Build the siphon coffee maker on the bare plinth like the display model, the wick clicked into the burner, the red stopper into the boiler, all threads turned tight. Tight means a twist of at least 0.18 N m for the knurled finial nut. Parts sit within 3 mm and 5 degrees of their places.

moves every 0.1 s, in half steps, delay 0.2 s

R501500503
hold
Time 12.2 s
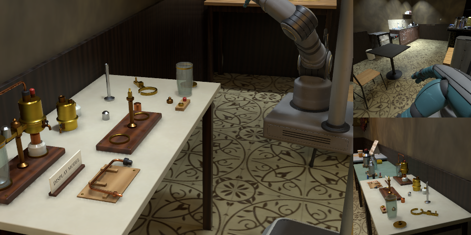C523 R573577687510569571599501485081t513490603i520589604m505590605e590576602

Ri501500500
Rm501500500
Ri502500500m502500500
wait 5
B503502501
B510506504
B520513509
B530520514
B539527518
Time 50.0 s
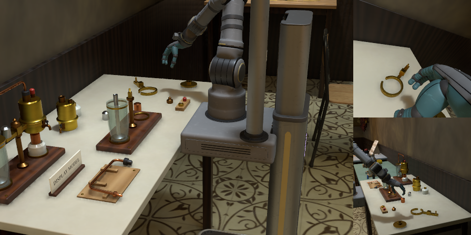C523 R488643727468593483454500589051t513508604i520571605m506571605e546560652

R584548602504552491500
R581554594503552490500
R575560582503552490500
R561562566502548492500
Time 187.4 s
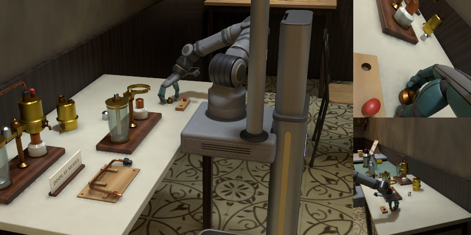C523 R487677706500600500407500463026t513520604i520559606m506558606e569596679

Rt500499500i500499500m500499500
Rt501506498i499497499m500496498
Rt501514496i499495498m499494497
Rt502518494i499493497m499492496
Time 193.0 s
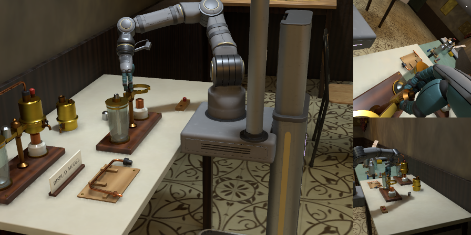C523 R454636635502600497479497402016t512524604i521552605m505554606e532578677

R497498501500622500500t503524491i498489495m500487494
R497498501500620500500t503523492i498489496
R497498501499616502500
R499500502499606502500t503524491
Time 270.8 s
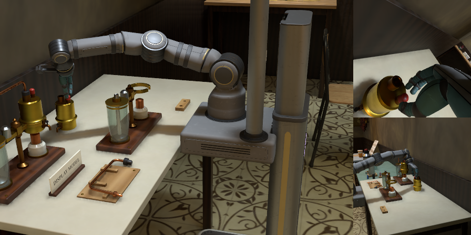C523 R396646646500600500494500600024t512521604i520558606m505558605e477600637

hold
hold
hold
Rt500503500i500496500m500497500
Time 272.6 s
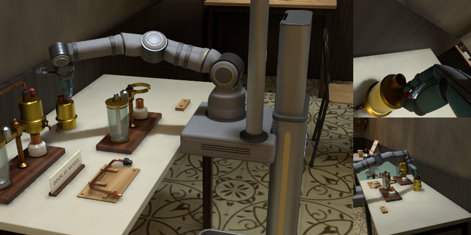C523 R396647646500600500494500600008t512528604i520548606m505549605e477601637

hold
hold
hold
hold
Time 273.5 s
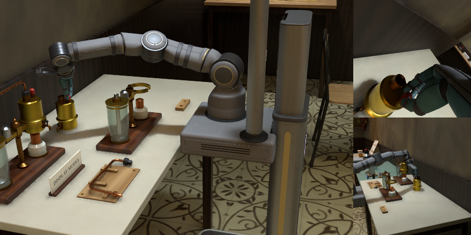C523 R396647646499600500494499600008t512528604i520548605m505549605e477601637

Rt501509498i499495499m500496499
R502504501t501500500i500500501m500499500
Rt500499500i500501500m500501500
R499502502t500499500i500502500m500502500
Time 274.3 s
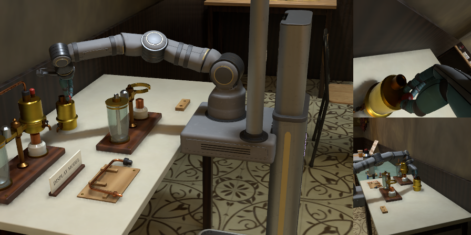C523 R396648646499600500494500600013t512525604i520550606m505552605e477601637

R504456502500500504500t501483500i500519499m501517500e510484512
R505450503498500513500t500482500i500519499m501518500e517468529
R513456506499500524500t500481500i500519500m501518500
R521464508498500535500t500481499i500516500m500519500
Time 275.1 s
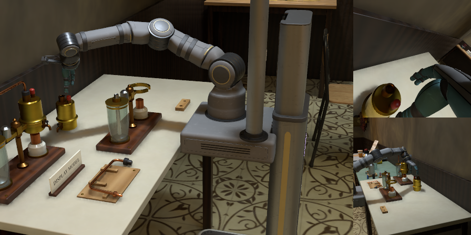C523 R398638647480598500494499600081t512491604i520586605m506588605e487588651

R525528508495500547500m500501500e552474548
R517536506497500543500
R506536505497500534500
R499534502497500523500
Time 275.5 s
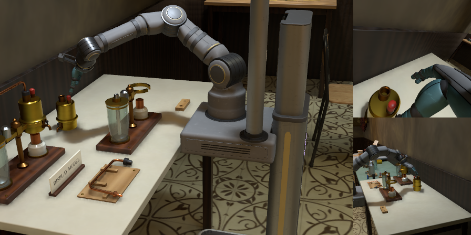C523 R402640648454589498495499600081t513490603i520589604m506589605e496582659

R495524502498500513500
R497514501499500506500
hold
hold
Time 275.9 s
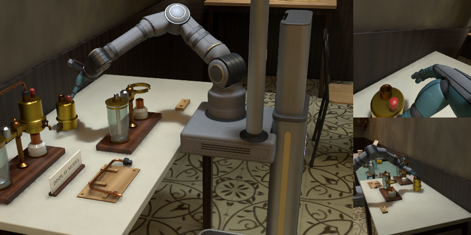C523 R402645649443582497495500600081t513490603i520589604m506590605e497583660

hold
R491512500
R482524500
R470542498500498500500
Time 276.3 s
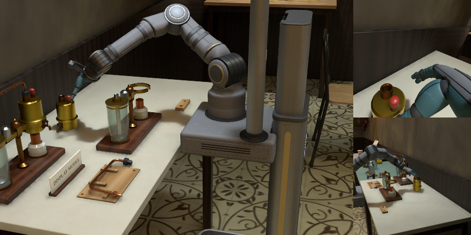C523 R402645649442582497495500600081t513490603i520589604m506590605e497583660

R465550498
R466548497
R471540499
R476534499
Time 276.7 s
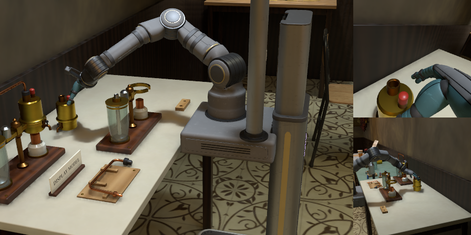C523 R397653648443582496494500600081t513490603i520589604m506590605e492588659

R480528499
R487520500
R491510500500500500500
R497502501
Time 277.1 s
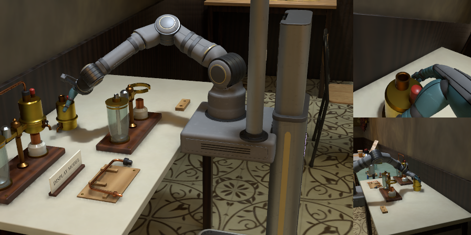C523 R393658648443582496494500600081t513490603i520589604m506590605e488592657

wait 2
Rt500507501i500497501m500497500
Rt500512501i500492501m500492500
Rt500514501i500488501m500488500
Rt500506500i500489500m500488500
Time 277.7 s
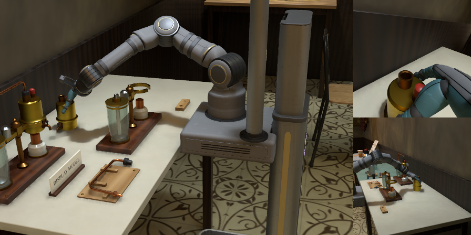C523 R393658648443582496494500600081t513491604i520589605m506589605e488592657

Rt500501500i500495500m500494500
Rt500507501i500501501m500501500
Rt501516501i500499501m500499500
Rt501521500i499495501m500496500
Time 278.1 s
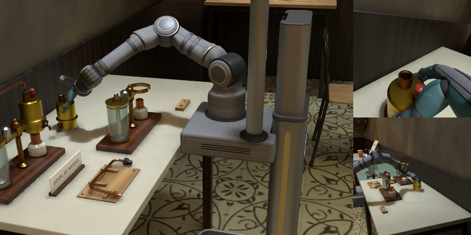C523 R393658648443582496494500600065t513500604i520577605m505578605e488592657

R501498503t501518500i499492501m500494500
R499486502500498500500t500517499i499490501m500492500e504498504
R499470502500494500500t500516499e512490508
R500446504500484500500e525476517
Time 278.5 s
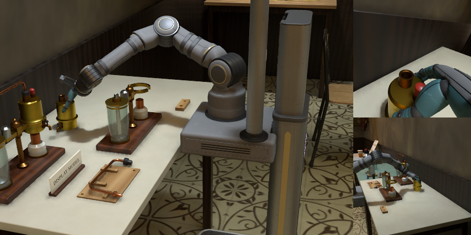C523 R393658648443582496494500600063t513504605i520580606m506580605e488592657

R502426510500474500500t502517499i500493501e541462525
R508412515500462500500
R512406521500456500500
R520410523500450500500
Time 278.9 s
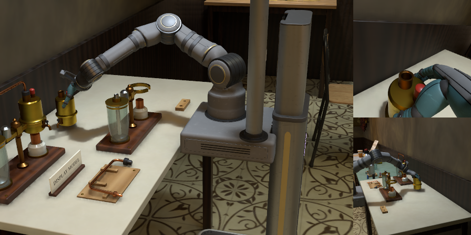C523 R393650649443582491485500599063t512504605i520578606m506579606e493588661

R526414524500448500500
R533424523500446500500e583470544
R540430522500448500500e585482544
R547436521500448500500e584494546
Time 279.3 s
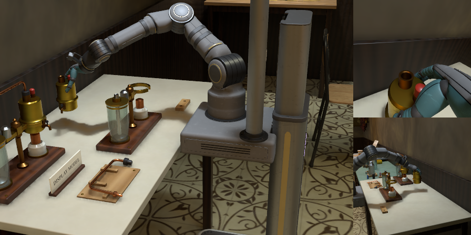C523 R396637651448582477459500591063t512504605i520578606m506579606e506580667

R555440520500448500500e583504548
R563444518500446500500e584518551
R567448518500446500500e581532553
R575452515500446500500e577548556
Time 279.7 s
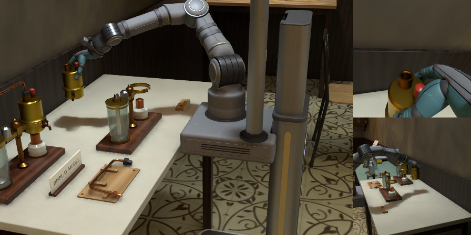C523 R402628654455582465438500578063t512504605i520578606m506579606e516579672

R581454513500446500500e574562554
R589460510498446499500e568570552
R593464510498446499500t503517499e565576545
R599468507498446499500e559576538
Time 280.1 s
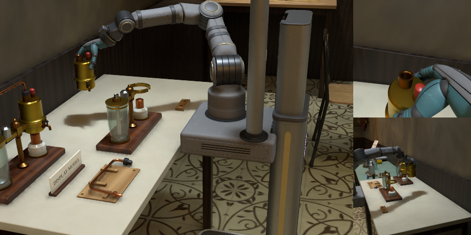C523 R414620656467582454418499557063t512504605i520578606m506579606e529585681

R602472506498446499500e555572529
R608480502499446497500e551572523
R611486501499446497500
R613496498501446498500
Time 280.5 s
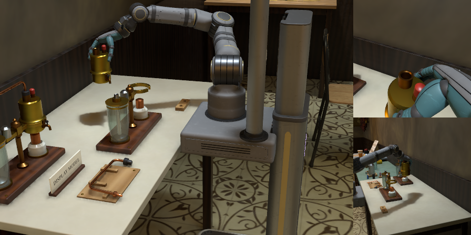C523 R431614657483582446404499528063t513504605i520579606m506579606e541599688

R611502497498446499500
R603516495499448497500
R587526496499452497500
R562534497499462497500e509550504
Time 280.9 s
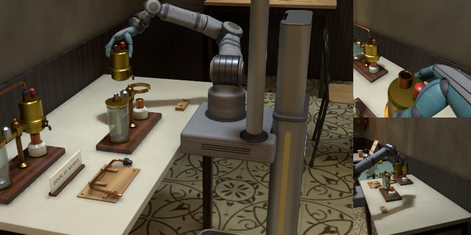C523 R449613657499583444400499500063t513504605i520579606m506579606e549609690

R538534496499472497500
R517524497499482497500
hold
R501504498
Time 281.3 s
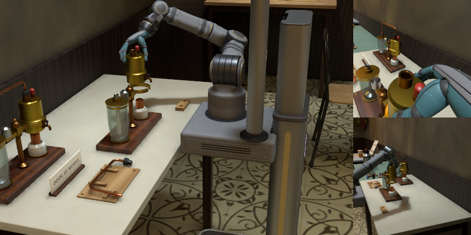C523 R460618657511583445402499480063t513504605i520579606m506579606e550616690

hold
hold
hold
hold
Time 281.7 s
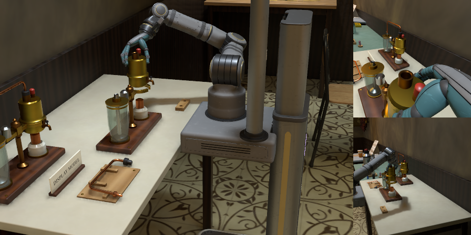C523 R460619656513583445403500477063t513504605i520579606m506579606e550616690

hold
hold
R498500499
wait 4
R501498503498500499500
hold
R501500503496500500500
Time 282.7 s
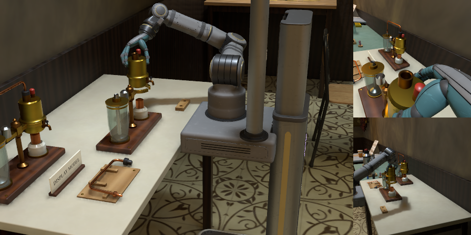C523 R460620656513582445403500477063t513504605i520579606m506579606e550616690

R502500501
hold
R500500500
R500506500
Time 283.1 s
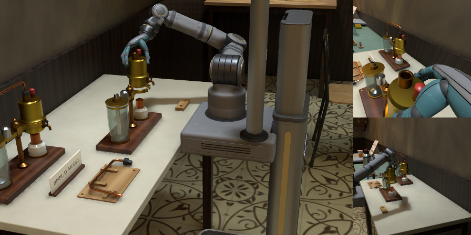C523 R461620656513581443403499477063t513504605i520579606m506579606e550617690

R500514500
R500520500
R500524500
R499526502
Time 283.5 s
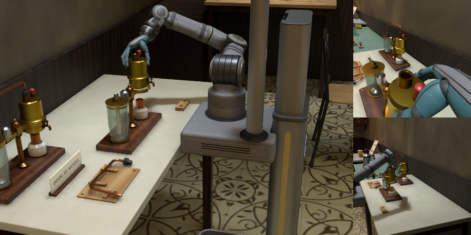C523 R461621656513581443403499477063t513504605i520579606m506579606e551617690

R499526502
R499526502
R500524500
R498524499
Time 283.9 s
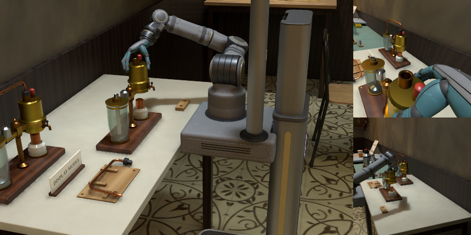C523 R461626657513581443403499477063t513504605i520579606m506579606e552619690

R498522499
hold
R499508502
hold
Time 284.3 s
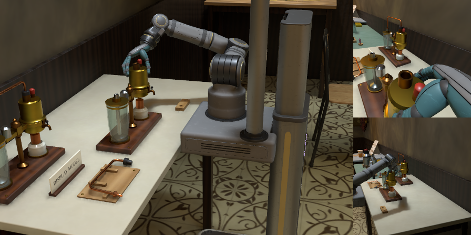C523 R460630656513581443403500477063t513504605i520579606m506579606e553621690

hold
R500498500
hold
Rt500509500i500496500m500496500
Rt499500500i500499500m500499500
Rt500499500i500501500m500501500
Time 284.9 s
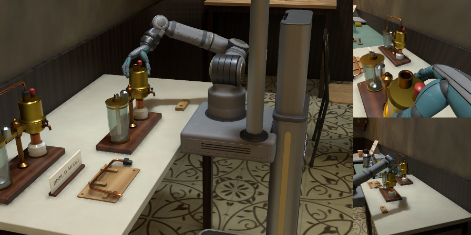C523 R461630656513581443403499477063t513504605i520579606m506579606e553622690

Rt501499500i500502500m500502500
Rt501499500i500503500m500503500
Rt501498500i500503500m500503500
Rt501491500i500507499m500505500
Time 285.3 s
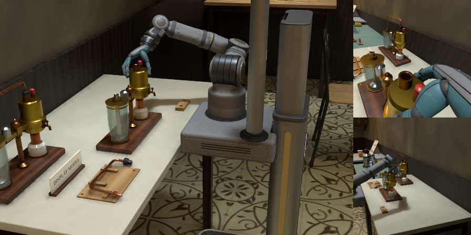C523 R461630656513581443403499477068t513501605i520581606m506582606e553621690

Rt500492500i500506499
Ri500503500
Ri500499500
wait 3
R497488505
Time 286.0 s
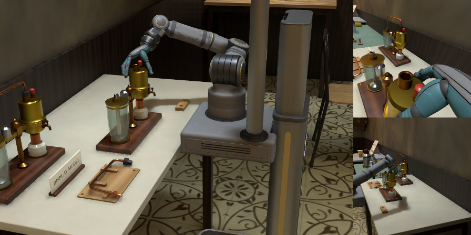C523 R461630656513581443403499477081t513493604i520586605m506586606e553621690

R496472513
R495458520e482484505
R494450521
R493452514504504500500
R493454501511510501500
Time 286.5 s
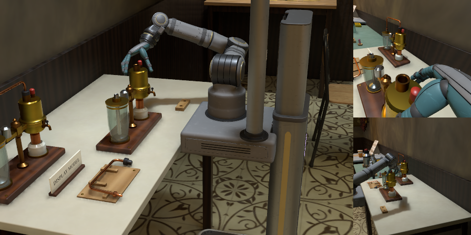C523 R460626659513581443403499477081t513492604i520586605m506586606e551619690

R490458471521518504500
R486462437530526503500
R479464403536532504500e511408483
R474468376536532504500e496390476
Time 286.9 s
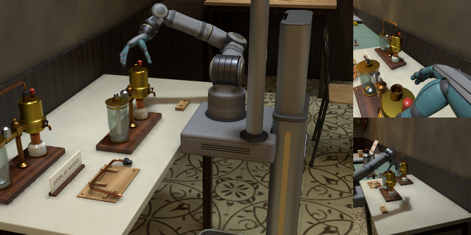C523 R459619658509585448401500483081t513492604i520586605m506586606e552612690

R472472359534530503500e477376466
R471480352530528502500e461366452
R473488348527526500500e446362438
R473494348523522498500
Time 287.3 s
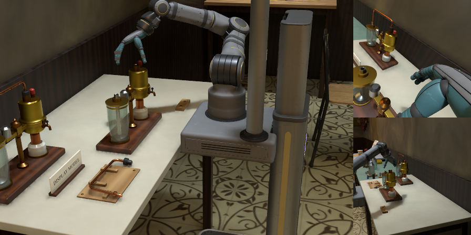C523 R455614640500594466400500500081t513492604i520586605m506586606e549593685

R473500348521520499500
R472506350519518498500
R472516350516516499500
R471522352514514498500
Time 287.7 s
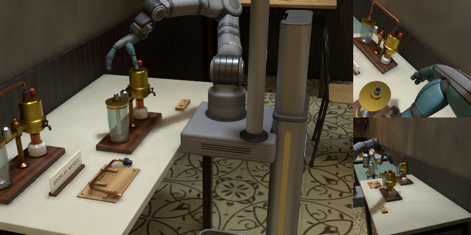C523 R451613619498597478401501511081t513492604i520586605m506586606e541576676

R472534354513512497500
R474542360512512499500
R479548380510510498500
R484544403
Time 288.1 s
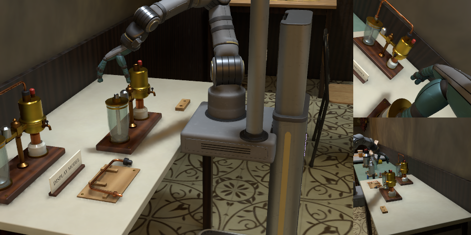C523 R446618593499599488402501520081t513492604i520586605m506586606e528558646

R485538421504504502500e556494298
R484540425503504504500e555518299
R479562416504504502500
R477594411504504500500
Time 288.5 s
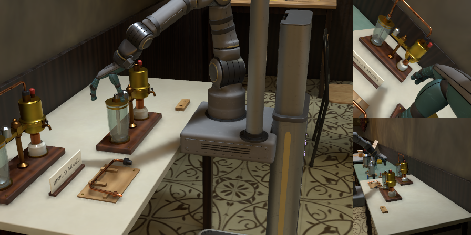C523 R444625576499600492403501524081t513492604i520586605m506586606e534555615

R479620416504504497500
R485628430504504497500
R490628448
R495614466
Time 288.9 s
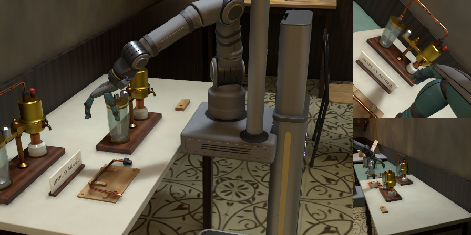C523 R441639563498600495404500527081t513492604i520586605m506586606e533564590

R496594480500502500500
R498570490e485534468
R500550496e487524480
R500538500
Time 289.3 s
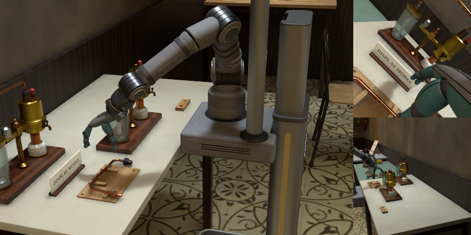C523 R440657557499600496404500528081t513492604i520586605m506586606e530573580

R499532502
R499526502
hold
hold
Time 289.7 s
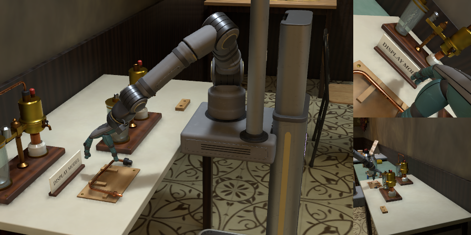C523 R440664556499600496404500528081t513492604i520586605m506586606e528576578

hold
R499500502
hold
Rt500504500i500497500m500499499
R499510502t500509500i500491500m500493499
R501524503t500513500i500487500m500489500
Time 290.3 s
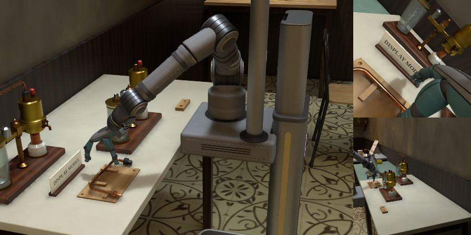C523 R440665556499600496404500528081t513493604i520586605m506586606e528576578

R501538503t500512500i500488500m500487500
R501544503t500512500i500488500m500488500
R501542503t500514500i500488500m500488500
R499536502t500513500i500488500m500488500
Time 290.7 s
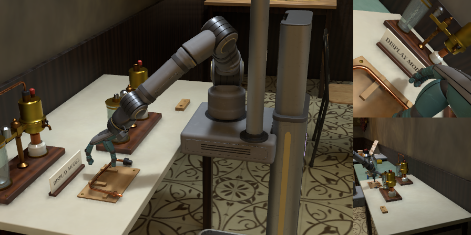C523 R440669556499600496404500528055t513506604i520572605m506574605e527579576

R499524502t500501500i500499500m500499500
R499512502t500506499i500497499m500497499
Rt500501500i500497500m500496500
Rt500503500i500496500m500495500
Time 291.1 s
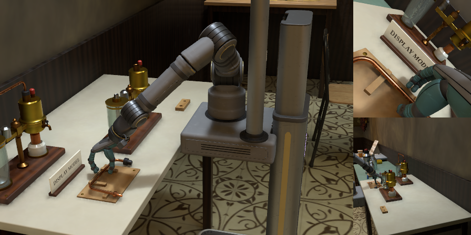C523 R440674556499600496404500528032t513517605i520561605m506563605e526581574

Rt500502500m500496500
Rt500506499i500498500
Rt500501500i500499500m500499500
Rt500504500i500498500m500498500
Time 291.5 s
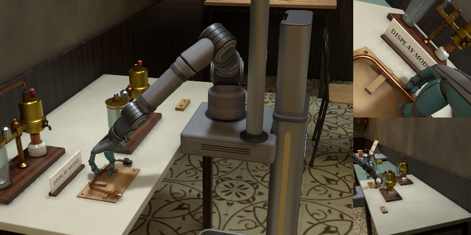C523 R440675556499600496404500528027t513519604i520559605m506560605e526581574

Rt500498500i500501500m500499500
Ri500501500
R501498503t500498500
hold
hold
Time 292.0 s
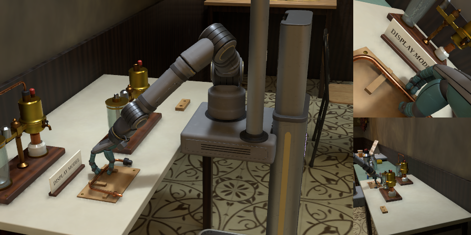C523 R440675556499600496404500528025t513520604i520559605m505558605e526581574

hold
Rt500501500i500498500m500499500
Rt500504500i500496500m500496500
Ri500496500
Rt500504500i500495500m500496500
Rt500503500i500495500m500496500
Rt500503500i500495500m500496500
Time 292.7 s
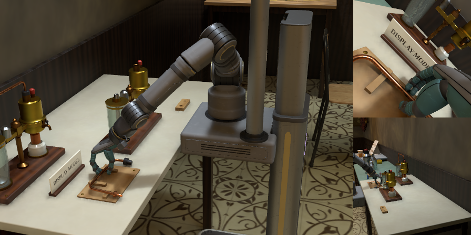C523 R440675556499600496404500528018t513524604i520554605m505554605e527581574

Rt500503500i500495500m500496500
Rt500503500i500495500m500496500
Rt500503500i500495500m500496500
Rt500503500i500495500m500496500
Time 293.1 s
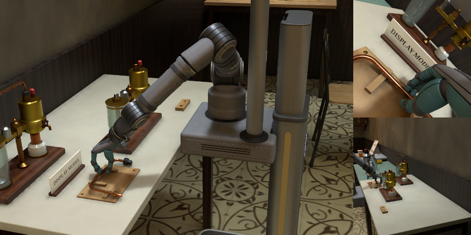C523 R440675556499600496404500528010t513527604i520549605m505550605e527581574

Rt500504500i500494500m500495500
Rt500499500i500499499m500495500
Rt500501500i499497499m500499500
Rt500506499i499497499m500499499
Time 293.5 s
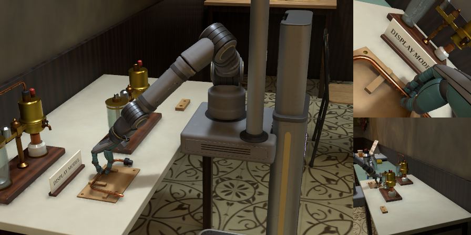C523 R440675556499600496404500528004t513528605i521545606m506545606e527581574

Rt501511497i499496499m499499498
Ri499495498m499497498
Rt501510497i498494498m499495498
Rt500506498i499494498m500497499e494496504
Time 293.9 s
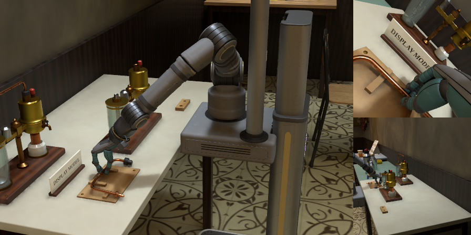C523 R440675556499600496404500528000t513533604i520543605m505544604e527581574

hold
R498496504i499495498e488488512
R499486502e495488511
R502474501e500482513
